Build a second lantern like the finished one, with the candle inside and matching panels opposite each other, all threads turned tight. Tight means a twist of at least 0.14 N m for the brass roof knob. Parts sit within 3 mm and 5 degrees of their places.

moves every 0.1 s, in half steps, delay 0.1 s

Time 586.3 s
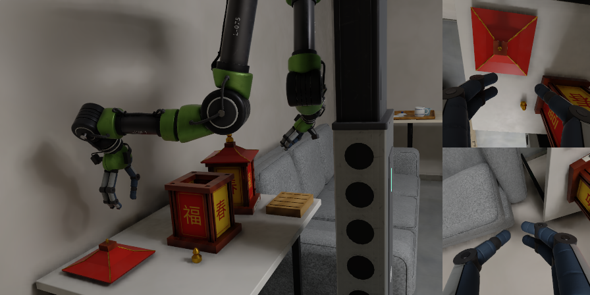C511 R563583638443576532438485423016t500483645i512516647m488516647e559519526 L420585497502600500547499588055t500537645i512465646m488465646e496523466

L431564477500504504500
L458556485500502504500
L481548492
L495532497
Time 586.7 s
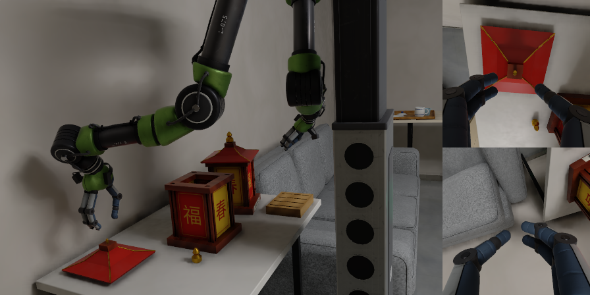C511 R563583637443576532438485423016t500483645i512516647m488516647e559519526 L411596494500600500548500587055t500537645i512465646m488465646e485520466

hold
hold
hold
L504512500t500496500i500504500m500504500
L504526500i500505500m500505500
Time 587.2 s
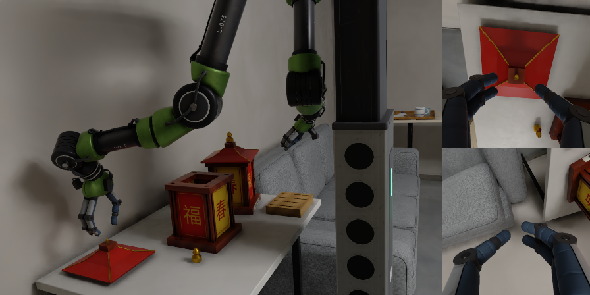C511 R563583637443576532437485423016t500483645i512516647m488516647e559519526 L411598494500600500548500587055t500537645i512465646m488465646e485519466

L504542500t500496500
L503550499t500494499i500505499m500505499
L503552499t500498500i500501500m500501500
L503546499t500493499i500506499m500506499
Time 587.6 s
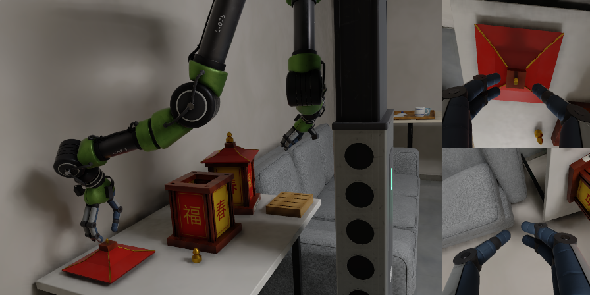C511 R563583637443576532438485423016t500483645i512516647m488516647e559519526 L411605494500600500548500587043t500531645i512470646m488470646e482518467

L503534499t500501501i500499501m500499501
L503524499t500502501
hold
Li500499500
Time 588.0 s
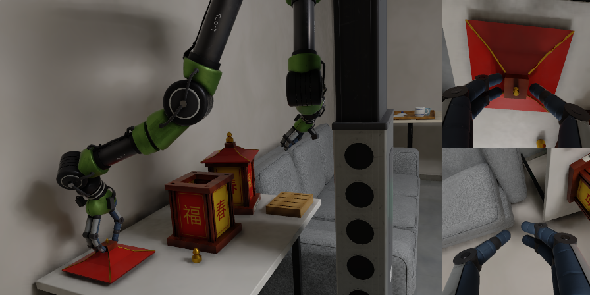C511 R563583637443576532438485423016t500483645i512516647m488516647e559519526 L411611494500600500548500588043t500530645i512470647m488470647e479517467

hold
hold
Lt500495500i500505500m500506500
hold
Lt500495500i500505500m500506500
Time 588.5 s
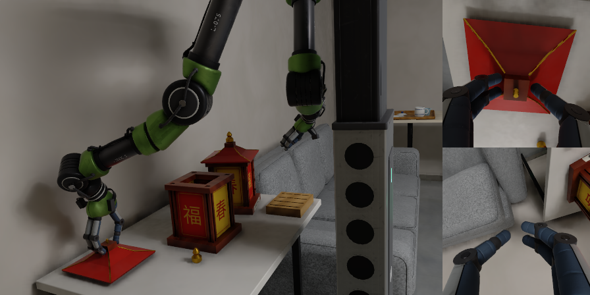C511 R563583637443576532437485423016t500483645i512516647m488516647e559519526 L411612494500600500548500587038t500528646i512473647m488473647e479517467

Lt500495500i500505500m500506500
Lt500495500i500505500m500506500
Lt500495500i500505500m500501500
Lt500495498i500504498m500505498
Lt500485494i500511496m500513495
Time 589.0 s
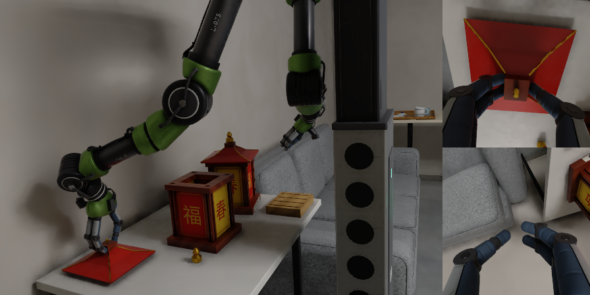C511 R563583637443576532437485423016t500483645i512516647m488516647e559519526 L411612494500600500548500588031t500524646i512476647m488476647e479517467

Lt500476489i500519493m500521492
Lt500474489i500520493m500522492
Lt500475489i500520493
hold
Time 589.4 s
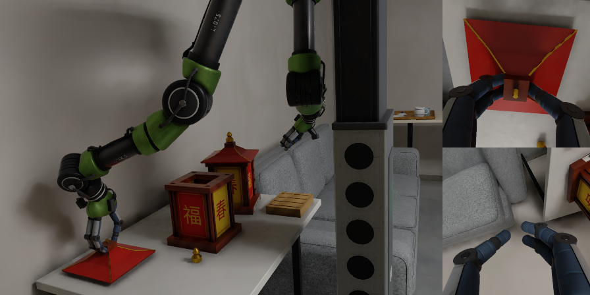C511 R563583637443576532437485423016t500483645i512516647m488516647e559519526 L411612494500600500548500587028t500522644i512477646m488477646e479517467

hold
L500484500i500521493
L502466501
L503442504501494498500
L506422510500484496500
L509396521503470490500
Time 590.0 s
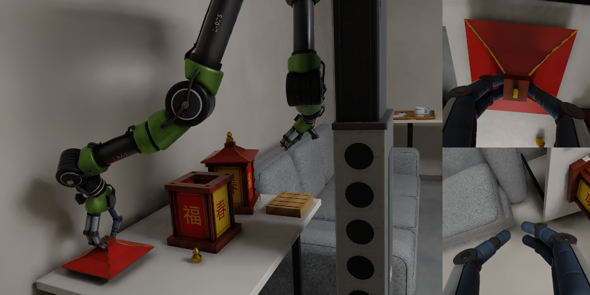C511 R563583637443576532437485423016t500483645i512516647m488516647e559519526 L411606494500600500547500588028t500522644i512477646m488477646e483519467

L515376531506458485500
L524362540509452482500
L535360546509452482500
L550364550509458482500
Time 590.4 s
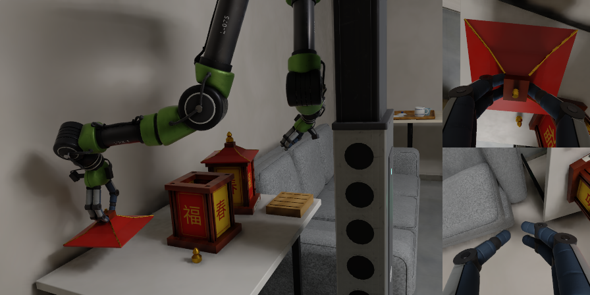C511 R563583637443576532437485423016t500483645i512516647m488516647e559519526 L414585499508600504524494597028t500522644i512477646m488477646e491521466

L568372550507468483500
L592392554502484488500
L614412554497500494500
L630434554493514501500
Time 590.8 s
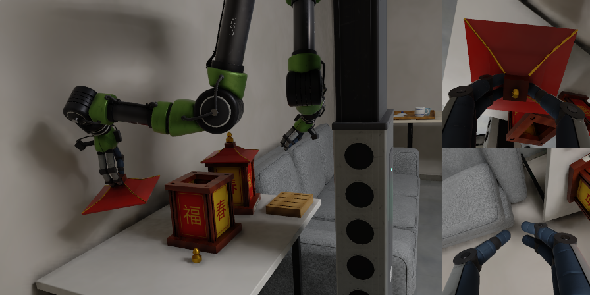C511 R563583637443576532437485423016t500483645i512516647m488516647e559519526 L426565508515599509507490599028t500522644i512477646m488477647e501524466

L638448551490522506500
L644462550492530511500
L647470547492536514500
L647478543496540516500
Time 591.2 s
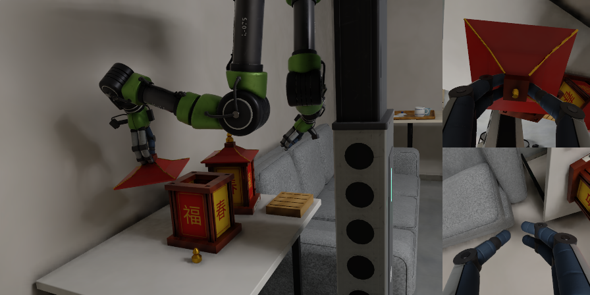C511 R563583638443576532437485423016t500483645i512516647m488516647e559519526 L449556518511599502520496598028t500522644i512477646m488477646e516525463

L641486537499540515500
L622502531501536514500
L597518522503530511500
L560532514502520505500
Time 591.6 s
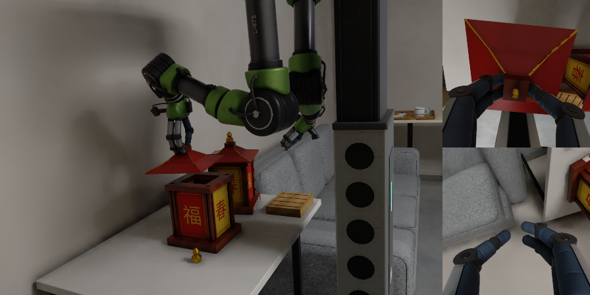C511 R563583638443576532437485423016t500483645i512516647m488516647e559519526 L472555524501600499542500591028t500522644i512477646m488477646e527525454

L528538506
L508530502
hold
hold
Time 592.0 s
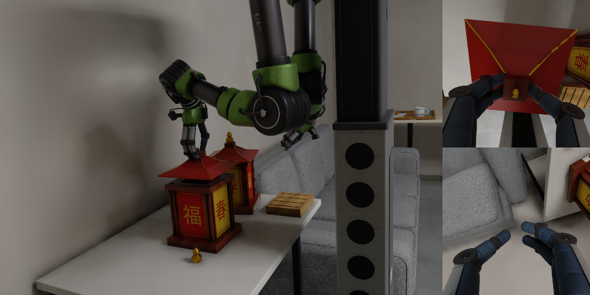C511 R563583638443576532438485423016t500483645i512516647m488516647e559519526 L477561525500600499548501588028t500522644i512477646m488477646e529524451

L503498499502500501500
L503498499
hold
hold
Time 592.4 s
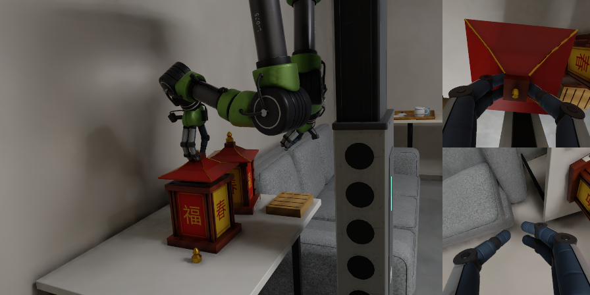C511 R563583638443576532438485423016t500483645i512516647m488516647e559519526 L477561525500600500547500588028t500522644i512477646m488477646e529524451

L501500498t500477490i500521492
L501502498
L501506498499502502500
L501506498
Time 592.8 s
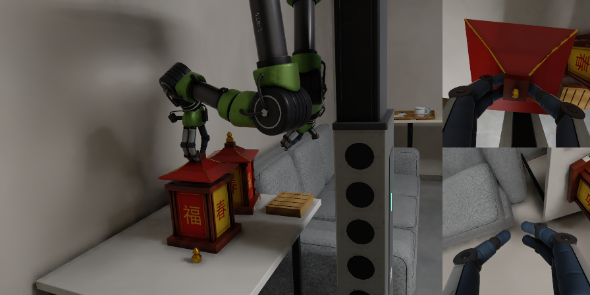C511 R563583638443576532438485423016t500483645i512516647m488516647e559519526 L477562525499600500548501588028t500522644i512477646m488477646e529524451

L501508498497502501500
L501508498497500501500
L501508498
L503510499499500502500
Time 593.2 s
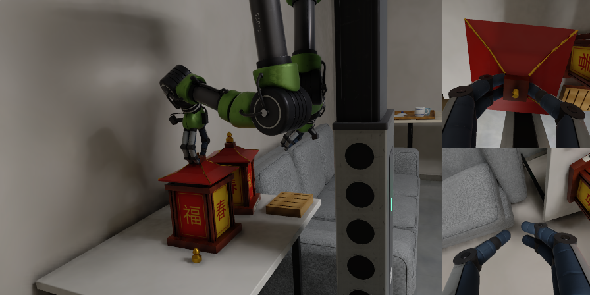C511 R563583638443576532438485423016t500483645i512516647m488516647e559519526 L477563525499600498548502588028t500522644i512477646m488477646e529524451

L503510499
L503512499
L500512500
L501512498
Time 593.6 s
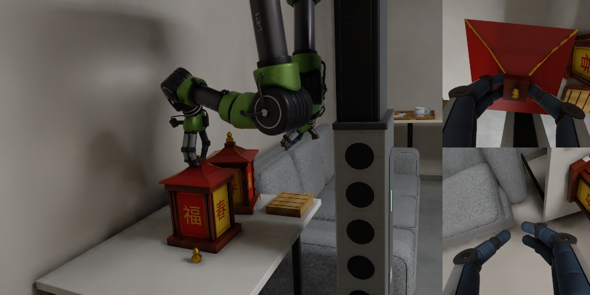C511 R563583638443576532438485423016t500483645i512516647m488516647e559519526 L477566525498600498548502588028t500522644i512477646m488477646e529524450

L501510498
hold
hold
L501498498
hold
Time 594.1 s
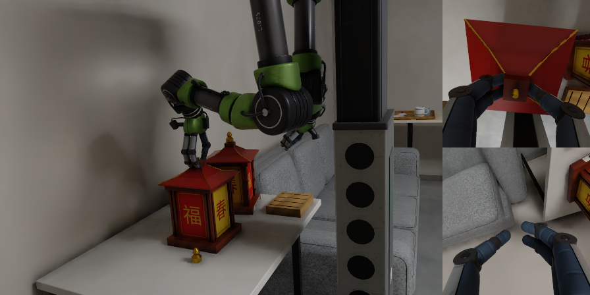C511 R563583638443576532438485423016t500483645i512516647m488516647e559519526 L477567525498600498548503588028t500522644i512477646m488477646e529524450

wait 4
L503500499t500485494i500514495m500515495
Lt500496499i500503499m500504499
Lt500501500i500499500m500499500
Lt500502500i500498500m500498500
Lt500503500i500497500m500497500
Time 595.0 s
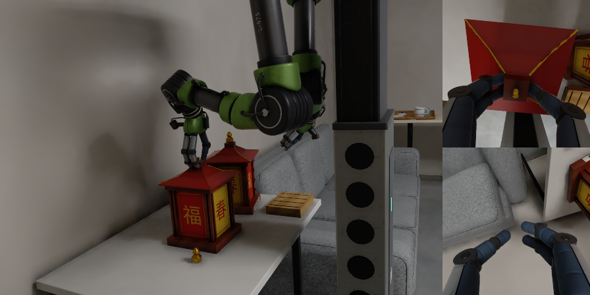C511 R563583638443576532438485423016t500483645i512516647m488516647e559519526 L477566525498600498548502588032t500525645i512475646m488475647e529524450

Lt500505500i500495500m500494500
Lt500509501i500492500m500492500
Lt500507501
Li500496500
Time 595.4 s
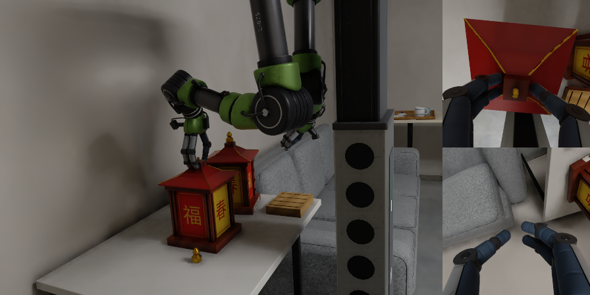C511 R563583638443576532438485423016t500483645i512516647m488516647e559519526 L477567525498600498548502588047t500532645i512468647m488468647e529524450

hold
Lt500501500
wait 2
L502474501t500499500i500501500m500501500
L500450500500498500500
L495436497502486501500
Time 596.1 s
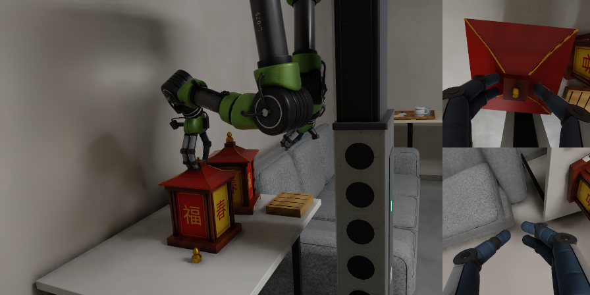C511 R563583638443576532438485423016t500483645i512516647m488516647e559519526 L477565525498600498548502588049t500534645i512468646m488467647e529524451

L486440488505472503500
L475456475507452504500
L466474461507436504500
L463496446504424505500
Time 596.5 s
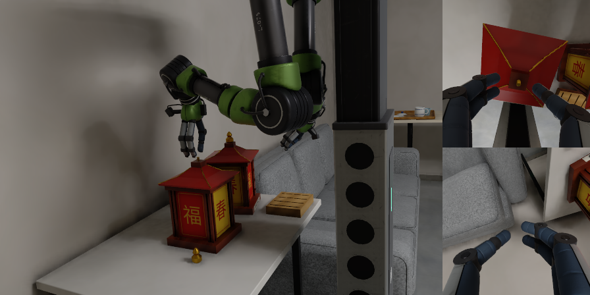C511 R563583638443576531438485423016t500483645i512516647m488516647e559519526 L474555523497600501531500595048t500533646i512468646m488468647e532524449

L464514435502420505500
L466534423496420507500
L469550413495420509500
L474570404494420511500
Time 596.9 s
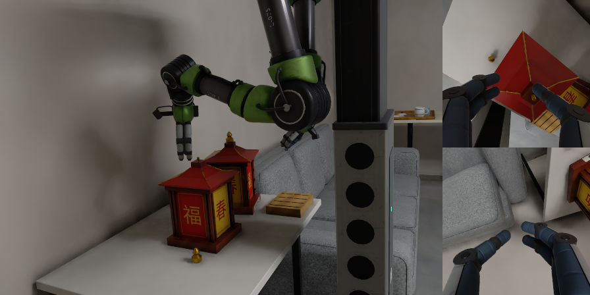C511 R563583637443576532438485423016t500483645i512516647m488516647e559519526 L468558512494600499485500599048t500533646i512468646m488468647e542521444

L481588399493424512500
L493608403493434512500
L505626414493444510500
L520638433499456502500
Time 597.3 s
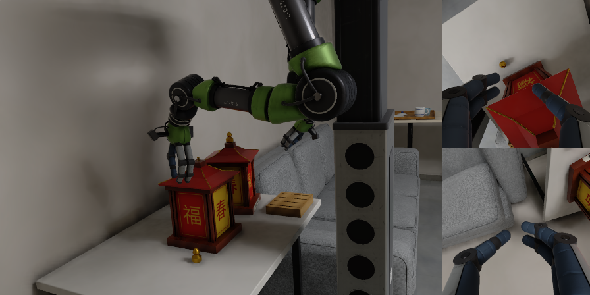C511 R563583637443576532438485423016t500483645i512516647m488516647e559519526 L464573495491599493444501583048t500533646i512468646m488468647e554516440

L531642455507464495500
L536634476513472489500
L534616491516476486500
L523590499513484489500
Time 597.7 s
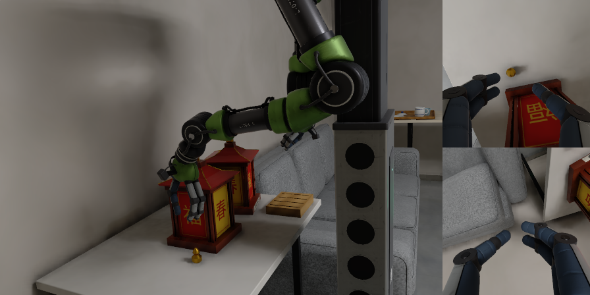C511 R563583637443576532438485423016t500483645i512516647m488516647e559519526 L469597488496600495428500569048t500533646i512468646m488468647e557515442

L512566499
L504540500
hold
hold
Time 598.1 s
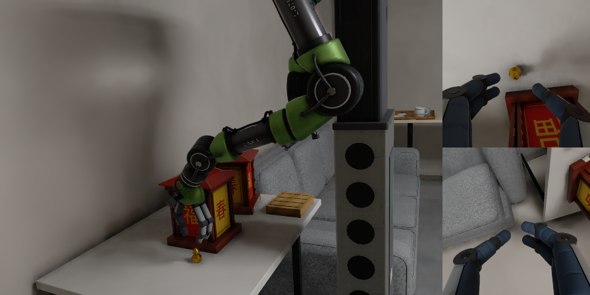C511 R563583637443576532438485423016t500483645i512516647m488516647e559519526 L472608488500600499424500565048t500533646i512468646m488468647e556516444

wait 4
L500500500
hold
hold
L500512500t500495500i500505500m500505500
L500526500503498499500
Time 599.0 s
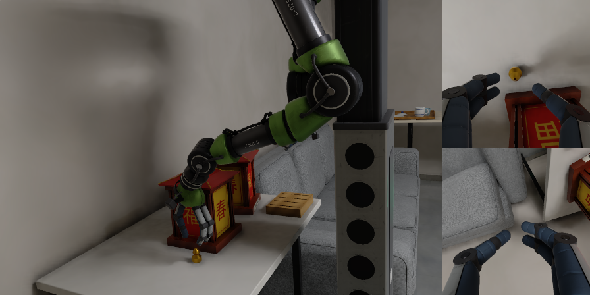C511 R563583637443576532438485423016t500483645i512516647m488516647e559519526 L472609488500600499424500566046t500532646i512469647m488469647e556516444

L500544500t500495500i500505500m500505500
L500556500t500496499m500503499
L500558500t500489497i500508498m500509498
L500554500t500499500i500501500m500501500
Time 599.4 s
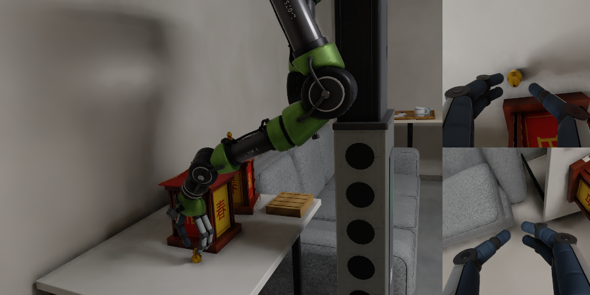C511 R563583637443576532438485423016t500483645i512516647m488516647e559519526 L472617488500600501424500565033t500525645i512475646m488475646e552518446

L500542500t500502501
L500530500
L500518500
L500508500
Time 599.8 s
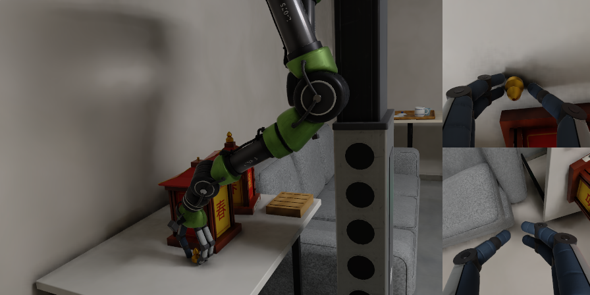C511 R563583637443576532438485423016t500483645i512516647m488516647e559519526 L471623489500600501424500565035t500526645i512474646m488474646e550519447

Lt500501500
hold
Lt500502500
hold
Lt500496500i500504500m500504500
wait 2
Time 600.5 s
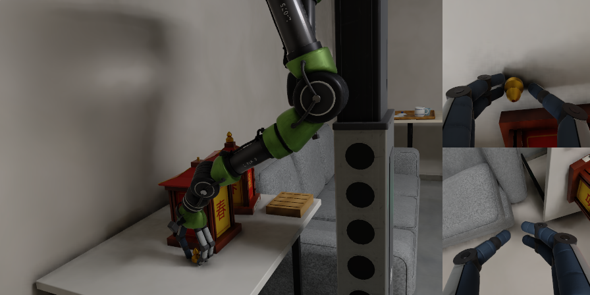C511 R563583637443576532438485423016t500483645i512516647m488516647e559519526 L471623488500600501424500565031t500525645i512477646m488476646e550519447

Lt500496500i500504500m500504500
Lt500496500i500504500m500504500
Lt500496500m500504500
Lt500496500i500504500m500504500
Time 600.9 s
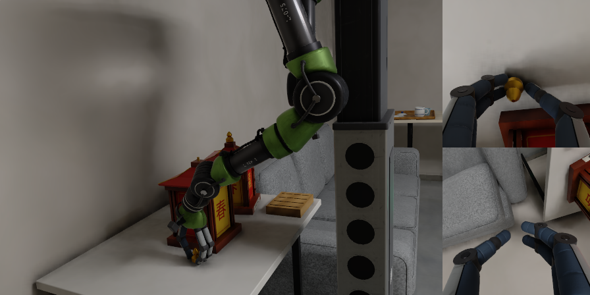C511 R563583637443576532438485423016t500483645i512516647m488516647e559519526 L471623489500600501424500565024t500521645i512480646m488479646e550519447

Lt500496500i500504500m500504500
Lt500496500i500504500m500504500
Lt500499500i500499500m500501500
Lt500496498i500502499m500502499
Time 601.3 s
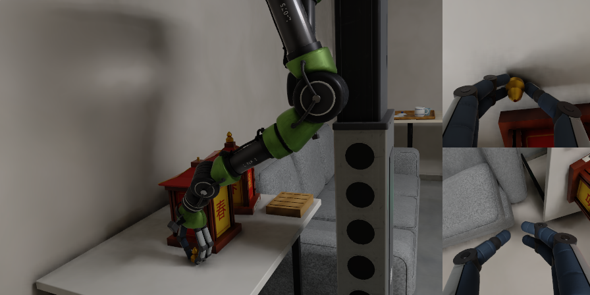C511 R563583638443576532438485423016t500483645i512516647m488516647e559519526 L471623489500600501424499565021t500520646i512482647m488481647e550519447

Lt500493497i500504498m500505498
Lt500491497i500506498m500506498
Lt500493498
hold
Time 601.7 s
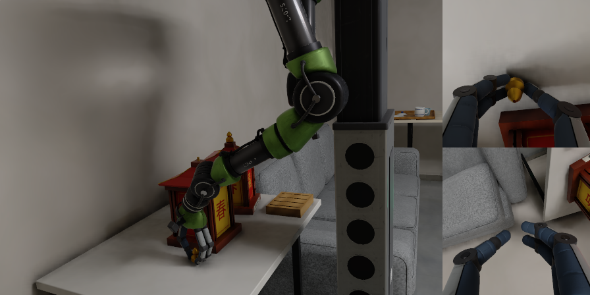C511 R563583637443576532438485423016t500483645i512516647m488516647e559519526 L471623489500600501424500565019t500518645i512483646m488481646e550519447

hold
L501482498
L498458499499500502500
L479426500495500504500
L459406505491500509500
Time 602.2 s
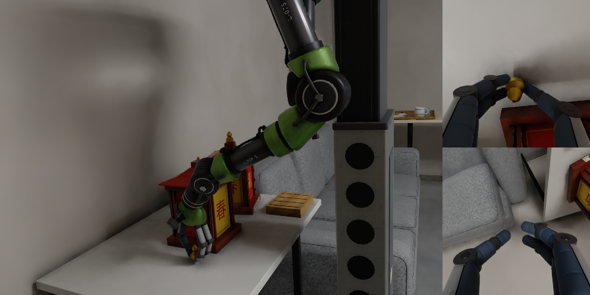C511 R563583637443576532438485423016t500483645i512516647m488516647e559519526 L470618488499600500424500565019t500518645i512483646m488481646e552518446

L439390513485504515500
L425380526483510518500
L418376538484514517500
L418378551486516513500
